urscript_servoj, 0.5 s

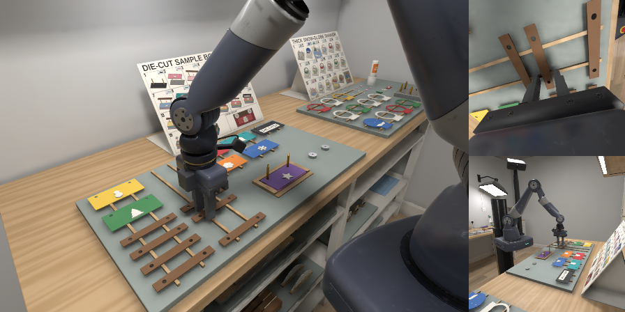R joints -42 46 93 0 41 112, 387 300 35, 1 0 -100, -93 -35 -1, 29. Torso joints 499. Base. Camera -64 402 428, 81 -31 -50, -37 -93 -2
servoj([-0.7414, 0.7970, 1.6156, -0.0032, 0.7206, 1.9520])
rq_move(187)
set_torso([0.499])
set_base([0.000, 0.000, 0.0000])

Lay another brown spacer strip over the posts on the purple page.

servoj([-0.7410, 0.7983, 1.6157, -0.0032, 0.7202, 1.9516])
rq_move(224)
